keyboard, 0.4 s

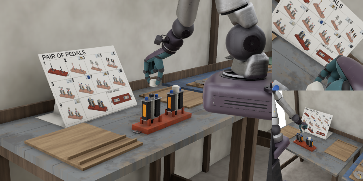R 69 287 1326, -1 100 1, -74 -1 67, 14, tips 15 27 124, 15 67 125, 7 45 62, -11 42 56, -22 42 51. Base. Camera 1261, 0 24 97, 100 -1 0

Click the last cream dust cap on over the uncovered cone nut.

> a4 f8 s26 x14
